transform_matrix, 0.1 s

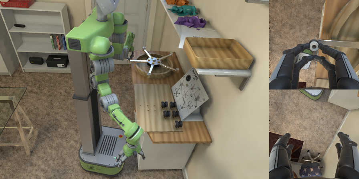R 326 -511 975, 0 0 -100, 86 52 0, 126, tips 18 -74 147, 18 74 147, -18 74 147, -18 -74 147. L 97 681 897, 0 0 -100, 96 27 0, 18, tips 19 17 146, 18 -17 146, -18 -6 143, -18 5 143. Base. Camera 368 -1068 1978, -8 75 -65, 98 16 7
right matrix: -0.517 0.856 -0.001 0.326 0.856 0.517 -0.001 -0.511 0.000 -0.002 -1.000 0.975; gripper: 0.126; thumb: 0.018 -0.074 0.147; index: 0.018 0.074 0.147; middle: -0.018 0.074 0.147; ring: -0.018 -0.074 0.147
left matrix: -0.269 0.963 0.003 0.097 0.963 0.269 -0.001 0.681 -0.002 0.003 -1.000 0.897; gripper: 0.018; thumb: 0.019 0.017 0.146; index: 0.018 -0.017 0.146; middle: -0.018 -0.006 0.143; ring: -0.018 0.005 0.143
base: 0.000 0.000 0.000

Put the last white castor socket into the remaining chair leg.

right matrix: -0.517 0.856 -0.002 0.326 0.856 0.517 0.001 -0.511 0.001 -0.001 -1.000 0.975
left matrix: -0.268 0.963 0.003 0.097 0.963 0.268 0.000 0.681 -0.001 0.003 -1.000 0.897; gripper: 0.003; thumb: 0.019 -0.003 0.137; index: 0.018 0.011 0.133; middle: -0.018 0.011 0.133; ring: -0.018 -0.012 0.133
